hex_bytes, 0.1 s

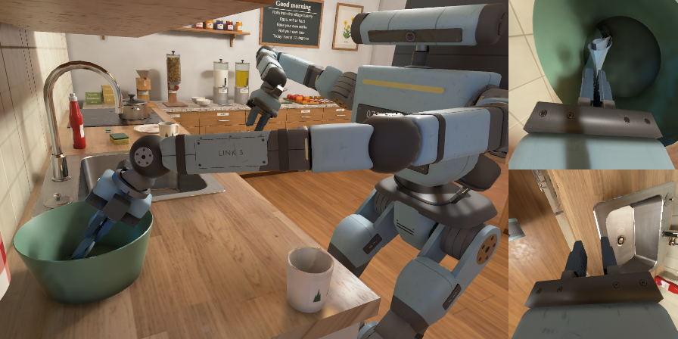R 12 207 1018, -35 80 -49, -81 -52 -28, 26. L -274 310 516, -60 79 -14, 77 61 17, 5. Camera 396, 1 33 94, 100 -4 0

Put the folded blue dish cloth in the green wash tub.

7FF800800800800800BA57FE83A80A73E7FC802FFF
